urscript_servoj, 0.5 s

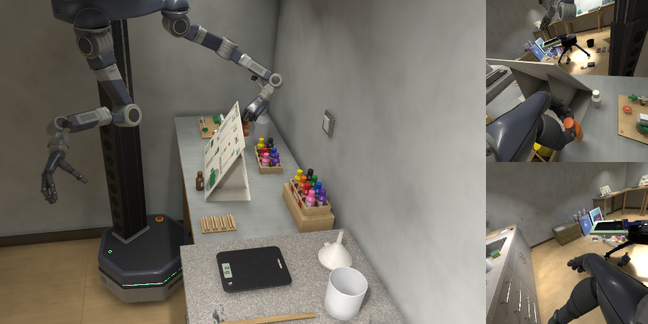R joints -14 18 98 101 29 -60 6, 358 -559 241, 76 7 -64, 9 -100 0, 96, tips 15 -12 123, 21 106 124, 4 106 125, -13 107 122, -28 104 102. L joints 65 61 -93 51 102 -93 -98, 381 377 152, -31 0 -95, -2 100 1, 15, tips 15 -31 124, 24 -61 125, 6 -61 125, -10 -43 56, -22 -42 51. Torso joints 825. Base. Camera 1420 -1107 1067, -48 69 -54, 79 61 6
servoj([-0.2401, 0.3180, 1.7033, 1.7643, 0.5043, -1.0451, 0.0996]) # right
rq_move(0) # right
set_thumb([0.015, -0.012, 0.123]) # right
set_index([0.021, 0.106, 0.124]) # right
set_middle([0.004, 0.106, 0.125]) # right
set_ring([-0.013, 0.107, 0.122]) # right
set_little([-0.028, 0.104, 0.102]) # right
servoj([1.1424, 1.0659, -1.6203, 0.8834, 1.7775, -1.6266, -1.7095]) # left
rq_move(214) # left
set_thumb([0.015, -0.031, 0.124]) # left
set_index([0.024, -0.061, 0.125]) # left
set_middle([0.006, -0.061, 0.125]) # left
set_ring([-0.010, -0.043, 0.056]) # left
set_little([-0.022, -0.042, 0.051]) # left
set_torso([0.825])
set_base([0.000, 0.000, 0.0000])

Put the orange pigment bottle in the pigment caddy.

servoj([-0.2406, 0.3177, 1.7039, 1.7630, 0.5049, -1.0440, 0.0987]) # right
servoj([1.2000, 1.0682, -1.5213, 0.9533, 1.8307, -1.5149, -1.3901]) # left
rq_move(254) # left
set_thumb([0.016, -0.045, 0.120]) # left
set_index([0.023, -0.054, 0.123]) # left
set_middle([0.006, -0.055, 0.123]) # left
set_ring([-0.010, -0.042, 0.056]) # left
set_little([-0.021, -0.041, 0.051]) # left
set_base([0.000, 0.000, 0.0002])
